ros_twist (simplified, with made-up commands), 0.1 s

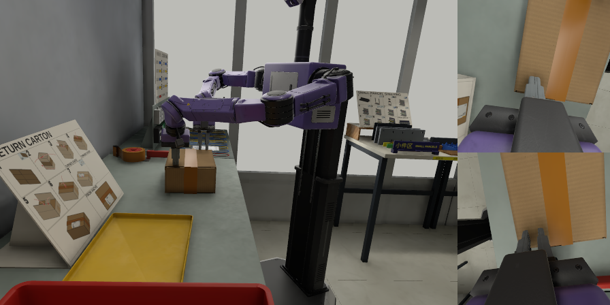R 406 -152 121, 10 33 -94, 96 -27 1, 18. L 570 18 121, -9 -33 -94, -96 27 0, 0. Base. Camera 825 1063 438, -39 -88 -25, -92 39 5

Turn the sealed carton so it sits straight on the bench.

right_twist: {linear: {x: -0.007, y: -0.030, z: 0.110}, angular: {x: 0.38, y: -0.10, z: 0.00}}
right_gripper: {position: 0.040}
left_twist: {linear: {x: 0.006, y: 0.030, z: 0.111}, angular: {x: -0.39, y: 0.18, z: 0.07}}
left_gripper: {position: 0.040}
cmd_vel: {linear: {x: 0.000, y: 0.000}, angular: {z: 0.00}}
